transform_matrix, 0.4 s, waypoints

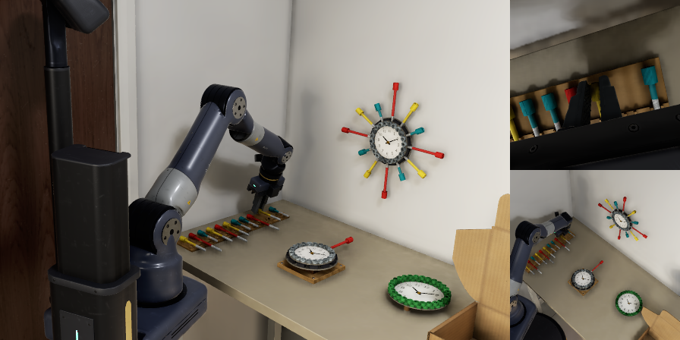R 637 -28 835, 13 32 -94, 92 -38 0, 13. Camera -1163 -767 1607, 88 37 -31, 40 -92 4
matrix: 0.357 0.924 0.132 0.637 0.868 -0.381 0.317 -0.028 0.344 0.002 -0.939 0.835; gripper: 0.013

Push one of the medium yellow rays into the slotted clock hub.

matrix: 0.524 0.830 0.193 0.623 0.780 -0.558 0.283 -0.071 0.342 0.002 -0.940 0.882; gripper: 0.009
